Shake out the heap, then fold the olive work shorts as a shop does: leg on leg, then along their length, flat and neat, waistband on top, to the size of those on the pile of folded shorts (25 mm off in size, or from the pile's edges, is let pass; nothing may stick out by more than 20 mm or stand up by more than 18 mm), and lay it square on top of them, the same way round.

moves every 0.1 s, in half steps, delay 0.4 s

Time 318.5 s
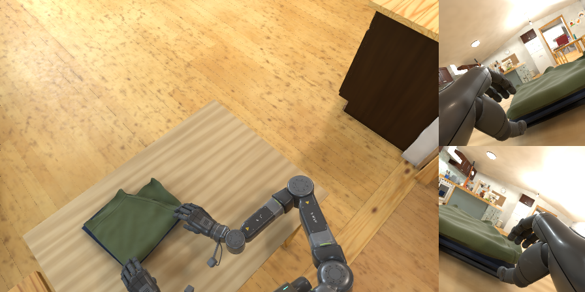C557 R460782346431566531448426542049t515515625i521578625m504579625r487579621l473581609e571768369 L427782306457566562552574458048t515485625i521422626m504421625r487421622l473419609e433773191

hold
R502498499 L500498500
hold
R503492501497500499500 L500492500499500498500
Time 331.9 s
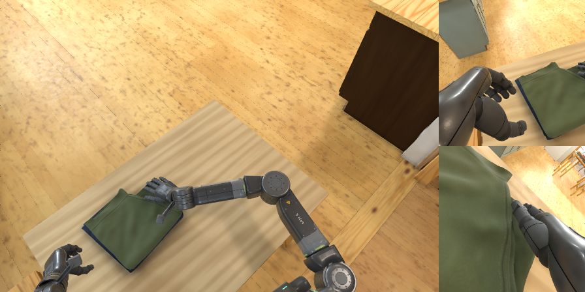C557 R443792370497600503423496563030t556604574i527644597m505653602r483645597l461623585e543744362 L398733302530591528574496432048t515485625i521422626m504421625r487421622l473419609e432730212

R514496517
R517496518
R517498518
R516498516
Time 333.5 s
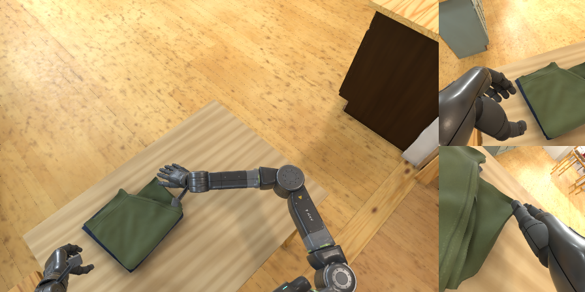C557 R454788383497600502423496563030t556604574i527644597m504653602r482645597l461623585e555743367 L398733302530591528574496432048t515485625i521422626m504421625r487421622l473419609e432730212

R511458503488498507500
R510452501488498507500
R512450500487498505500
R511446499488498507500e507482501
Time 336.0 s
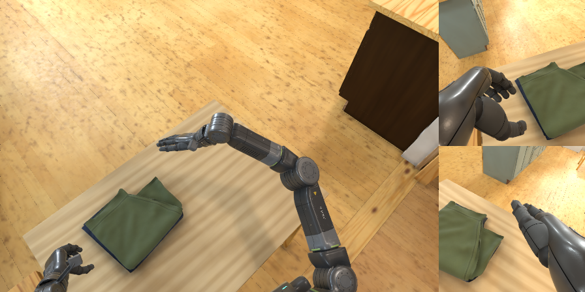C557 R463732381479591465420504559030t556604574i527643597m504653602r482645597l461623585e560725365 L398733302530591528574496432048t515485625i521422626m504421625r487421622l473419609e432730212

Rt441428522i498481510m500471509r503474514l510485513
Rt459460505r502480508
Rt482480497m500493501
Rt491492497l501499501
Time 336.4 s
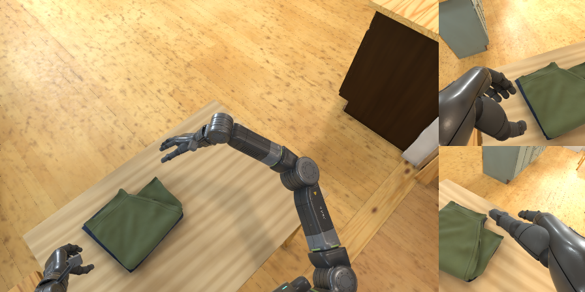C557 R463732381479591466420504559062t572547611i522619618m504629620r485632610l464618591e560725365 L398733302530591528574496432048t515485625i521422626m504421625r487421622l473419609e432730212

R506496494501500502500t493502500i500495501m500494500r500494501l501497502 L504496495t500506500i500494500m500495500r500494500l500495500
R512496489504500502500r500494501l501497502 L513496490501500502500t500511500i500489500m500489500r500489500l501492500
R520496482505500501500i500495501m500495500r500494500 L522494483501500506500t500516500i500484500m500484500r500484500l500489499
R528494477506500503500t500505501m500500501l500498501 L528494477502500508500t500516500i500484500m500484500r500485500l500489497
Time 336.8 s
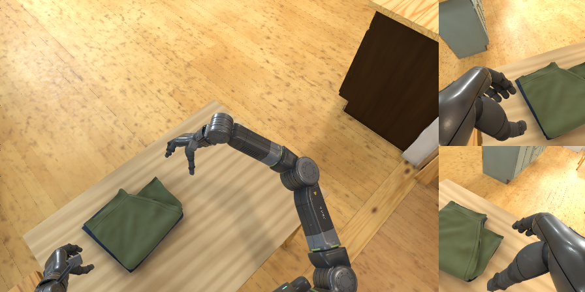C557 R463732381479591466420504559096t521490624i521606624m504607625r487607621l471603603e560725365 L398733302530591528574496432048t515485625i521422626m504421625r487421622l473419609e432730212

R531492473506500503500t500501500m500498500 L531494473502500508500r500490500l500492497
R534494474506500503500i500499500 L533496472501498506500l500494497
R531494473506500503500 L534496474501500506500
R531494473508500502500 L532494475501500506500
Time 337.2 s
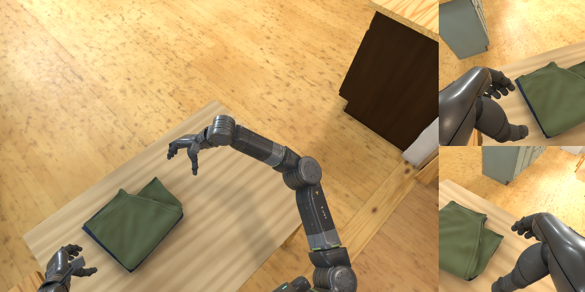C557 R465732379478592468420501559092t515494624i521600625m504601625r487600622l472600605e565726367 L401732300527592528574499432074t515497625i521408626m504408626r487408622l473409608e431731207

R531494473508500502500 L532494475500500509500
R531494473506500503500e532498503 L531494473500500509500
R531494473506500503500 L532494475502500508500
R533494472506500503500 L532494475501500506500
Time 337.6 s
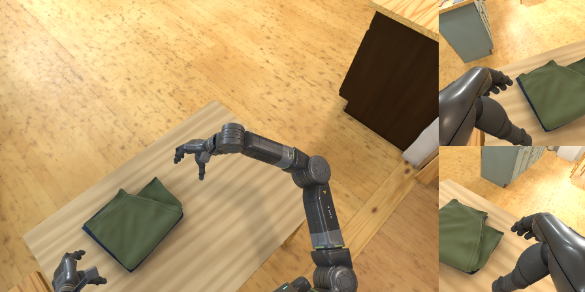C557 R471731374475593473420496560090t515495624i521599625m504600625r487600621l472599605e572727368 L407732295523593530574503433090t515506625i521400626m504401625r487401622l473404607e431733200

R534494474508500502500 L534494474501500506500
R531494473508500502500 L534494474502500508500
R527494475505500501500 L528494477502500508500
R521496481504500502500 L520496482
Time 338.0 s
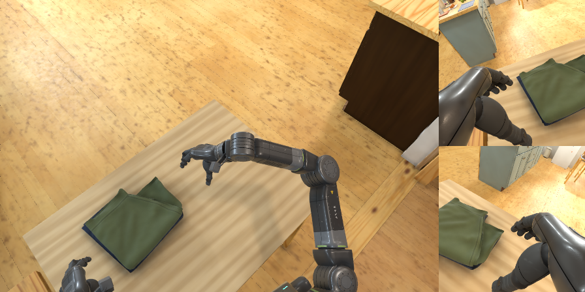C557 R477731369473594478420491560090t515495624i521599625m504600625r487600621l472599605e580727369 L413731290517594531574509433090t515506625i521400626m504401625r487401622l473404606e431733193

R515496489 L515496489499502503500e503494489
R507498496
hold
hold
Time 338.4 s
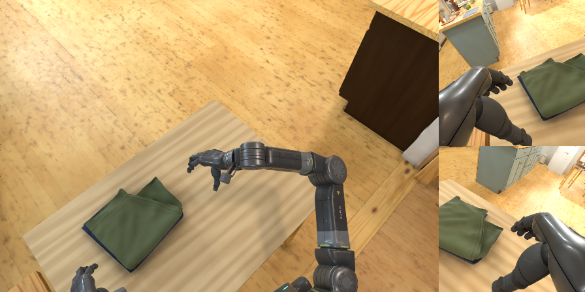C557 R483730364471594482421487559090t515495624i521599625m504600625r487600621l472599605e585728369 L418730285512594532574513434090t515506625i521400626m504401625r487401622l473404606e432734188

hold
hold
hold
hold
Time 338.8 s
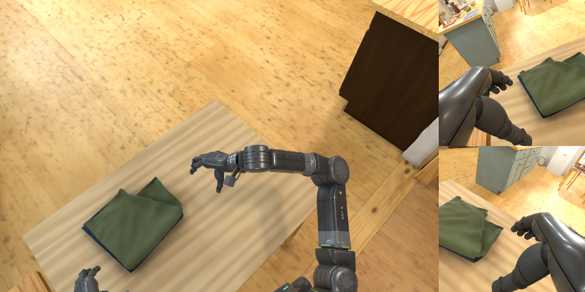C557 R484730363471594483421486559090t515495624i521599625m504600625r487600621l472599605e585728369 L419730284511594531573514433090t515506625i521400626m504401625r487401622l473404606e432733187

hold
hold
hold
hold
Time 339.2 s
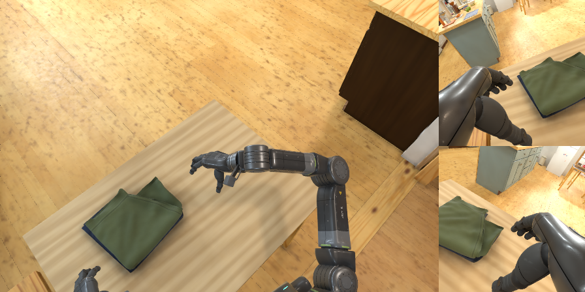C557 R484730363471594483421486559090t515495624i521599625m504600625r487600621l472599605e585728369 L419730284511594531573514433090t515506625i521400626m504401625r487401622l473403606e432733187

hold
hold
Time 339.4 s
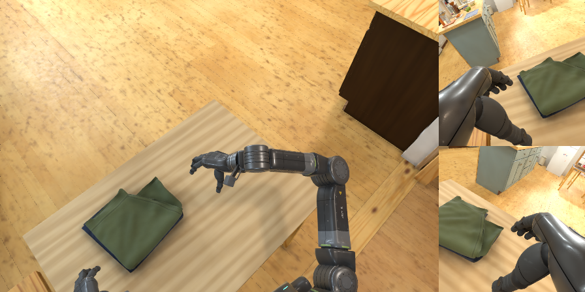C557 R484730363471594483421486559090t515495624i521599625m504600625r487600621l472599605e585728369 L419730284511594531573514433090t515506625i521400626m504401625r487401622l473403606e432733187

L501498497
done
